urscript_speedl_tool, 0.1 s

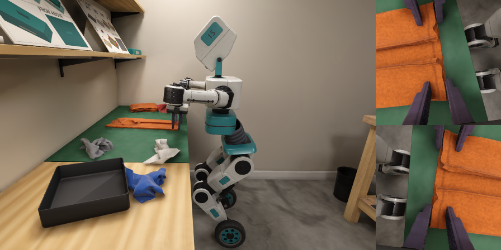R -56 426 1409, -10 97 -24, -99 -9 6, 28. L -66 426 1273, -7 97 24, 99 9 -7, 28. Base. Camera 443, 1 31 95, 100 -2 0

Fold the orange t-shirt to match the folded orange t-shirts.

speedl(in_tool([-0.001, 0.018, 0.006, 0.00, 0.00, 0.00]), a=5) # right
rq_move(216) # right
speedl(in_tool([0.002, -0.013, 0.007, 0.00, 0.00, 0.00]), a=5) # left
rq_move(215) # left
set_base([0.000, 0.000, 0.00])
